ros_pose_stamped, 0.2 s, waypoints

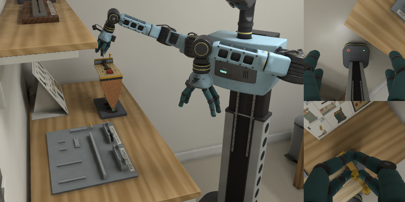R 175 -778 308, 14 -39 -91, -93 -36 1, 0, tips 18 -7 130, 19 6 131, -19 14 131, -19 -12 132. L 474 29 311, 0 0 -100, 0 -100 0, 112, tips 19 66 131, 19 -66 131, -19 -66 131, -19 66 131. Base. Camera 1430 554 822, -72 -56 -41, -61 79 -1
right_pose: {position: {x: 0.1747, y: -0.7782, z: 0.3076}, orientation: {x: 0.806, y: -0.552, z: 0.174, w: 0.124}}
right_gripper: {position: 0.0000}
right_thumb: {thumb_x: 0.0185, thumb_y: -0.0069, thumb_z: 0.1302}
right_index: {index_x: 0.0186, index_y: 0.0063, index_z: 0.1305}
right_middle: {middle_x: -0.0186, middle_y: 0.0140, middle_z: 0.1311}
right_ring: {ring_x: -0.0186, ring_y: -0.0116, ring_z: 0.1315}
left_pose: {position: {x: 0.4736, y: 0.0290, z: 0.3110}, orientation: {x: -1.000, y: 0.000, z: 0.001, w: 0.001}}
left_gripper: {position: 0.1117}
left_thumb: {thumb_x: 0.0186, thumb_y: 0.0661, thumb_z: 0.1310}
left_index: {index_x: 0.0186, index_y: -0.0661, index_z: 0.1310}
left_middle: {middle_x: -0.0186, middle_y: -0.0661, middle_z: 0.1310}
left_ring: {ring_x: -0.0186, ring_y: 0.0661, ring_z: 0.1310}
base: {forward: 0.0000, left: 0.0000, turn_left: 0.000}

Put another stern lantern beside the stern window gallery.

right_pose: {position: {x: 0.1755, y: -0.7773, z: 0.3006}, orientation: {x: 0.806, y: -0.552, z: 0.174, w: 0.124}}
right_gripper: {position: 0.0001}
right_thumb: {thumb_x: 0.0185, thumb_y: -0.0049, thumb_z: 0.1293}
right_index: {index_x: 0.0186, index_y: 0.0031, index_z: 0.1293}
right_middle: {middle_x: -0.0186, middle_y: 0.0075, middle_z: 0.1287}
right_ring: {ring_x: -0.0186, ring_y: -0.0048, ring_z: 0.1290}
left_pose: {position: {x: 0.4736, y: 0.0289, z: 0.3110}, orientation: {x: -1.000, y: 0.000, z: 0.001, w: 0.001}}
base: {forward: 0.0001, left: -0.0001, turn_left: 0.000}
